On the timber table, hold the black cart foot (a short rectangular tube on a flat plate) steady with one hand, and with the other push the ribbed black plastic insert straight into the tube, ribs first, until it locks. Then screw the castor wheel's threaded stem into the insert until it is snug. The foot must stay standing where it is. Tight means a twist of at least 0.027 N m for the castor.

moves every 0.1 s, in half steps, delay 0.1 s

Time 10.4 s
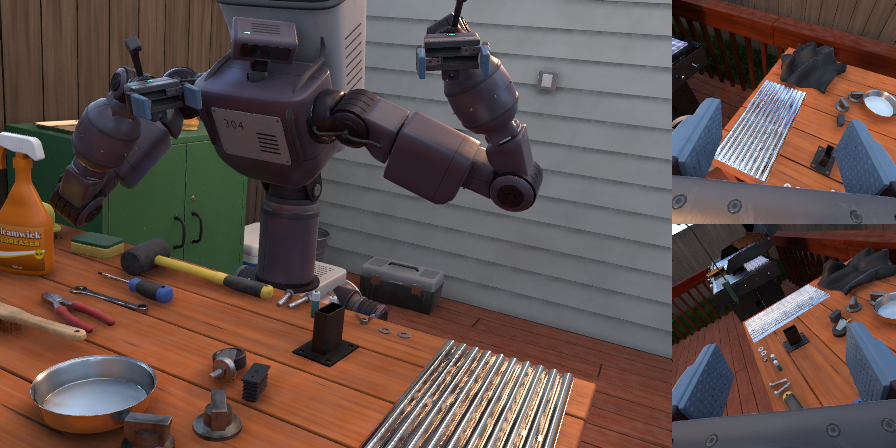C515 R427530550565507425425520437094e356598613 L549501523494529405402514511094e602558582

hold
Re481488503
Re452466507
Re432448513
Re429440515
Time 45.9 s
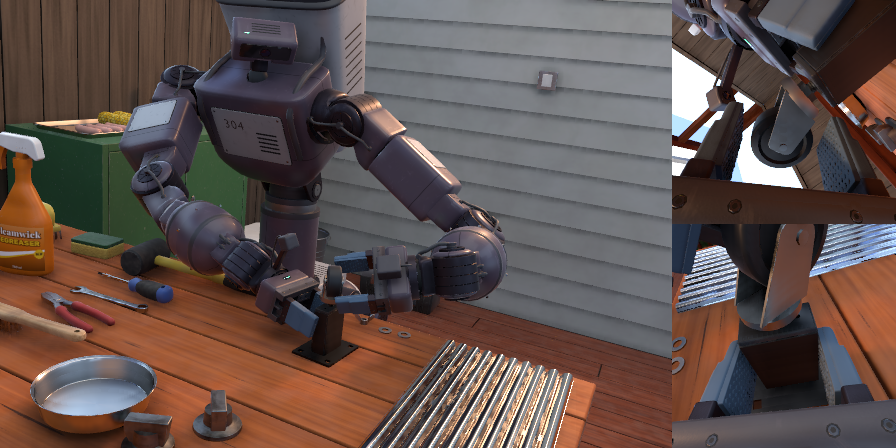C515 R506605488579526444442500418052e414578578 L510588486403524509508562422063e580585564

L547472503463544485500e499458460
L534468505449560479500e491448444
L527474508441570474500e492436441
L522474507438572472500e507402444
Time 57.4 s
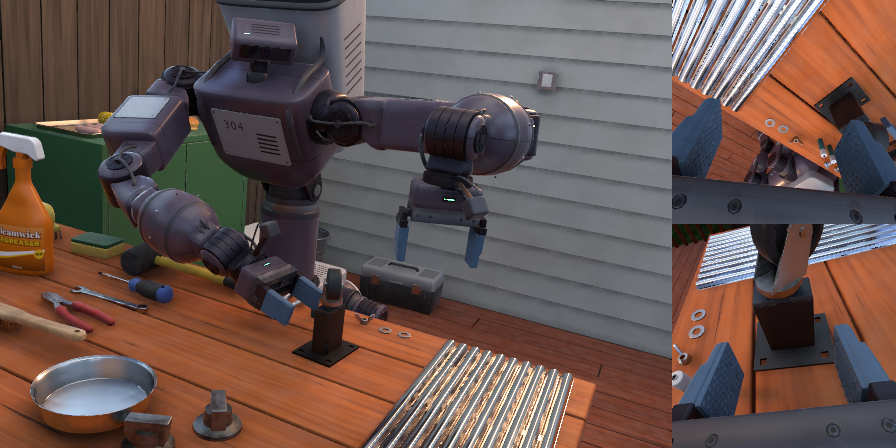C515 R495602497583530453451499413076e394574576 L544570470500600500400500496094e585528547

R450484542504484507500
R467490528502490504500 L502500499
R485494515501494502500
hold
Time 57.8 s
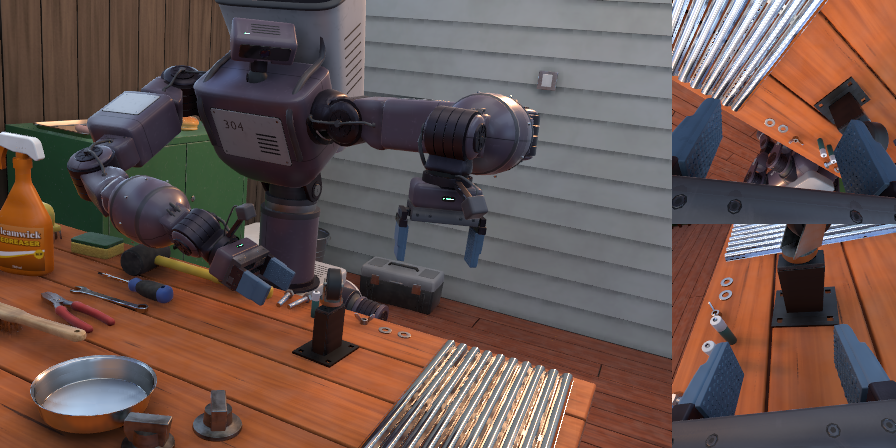C515 R485599506586535463461499408076e380573578 L544570470500600500400500496094e585528547

hold
hold
hold
L500500500
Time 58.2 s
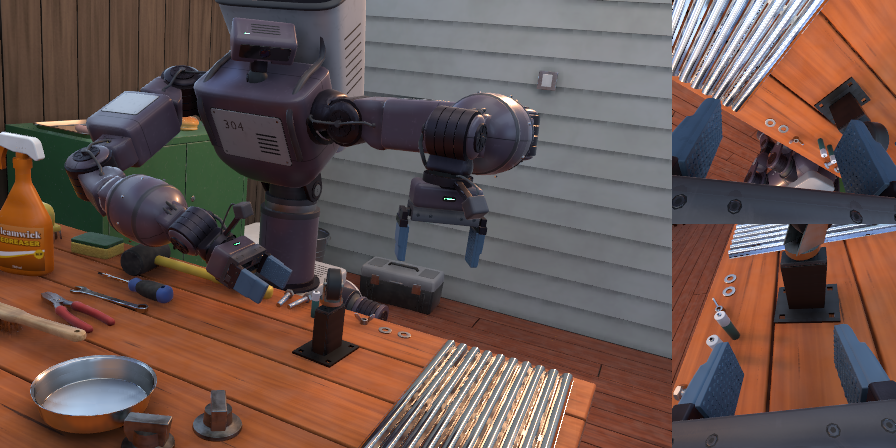C515 R484599506586536464462500408076e379573579 L544570470500600500400500496094e585528547

hold
hold
hold
hold
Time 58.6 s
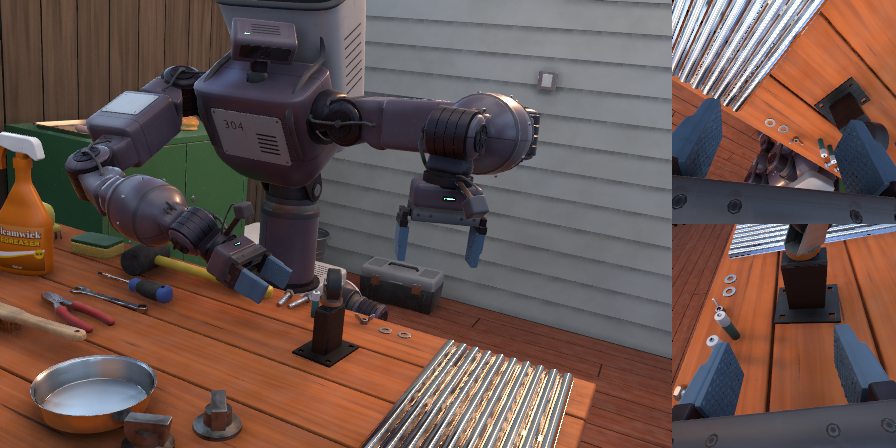C515 R484599506586536464462500408076e379573579 L544570470500600500400500496094e585528547

hold
hold
hold
hold
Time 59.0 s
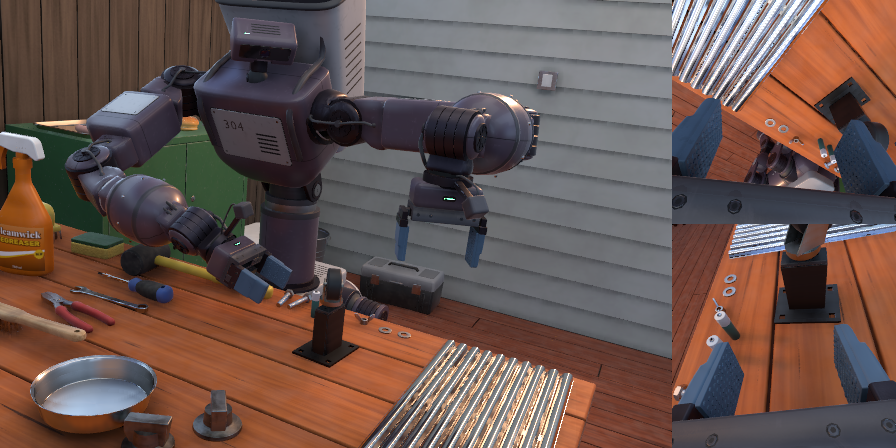C515 R484599506586536464462500408076e379573579 L544570470500600500400500496094e585528547

done
